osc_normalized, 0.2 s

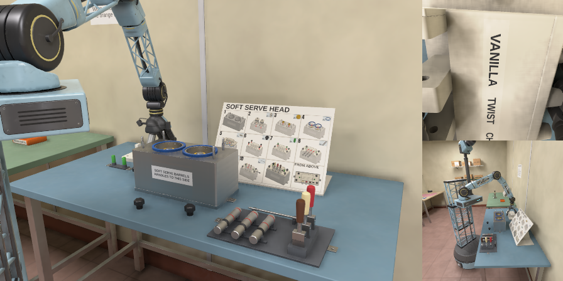R 476 604 26, 1 0 -100, 75 66 0, 146, tips 0 -83 179, 30 85 180, 0 86 180, -30 84 180. Base. Camera 147 -847 486, 36 90 -26, 93 -38 -3

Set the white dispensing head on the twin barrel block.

[0.000, 0.000, -0.012, 0.000, 0.000, 0.000, -0.71, 0.000, -0.006, -0.001, 0.000, 0.000, 0.000, 0.000, 0.000, 0.000, 0.000, 0.000, 0.000, 0.000, 0.000, 0.000]
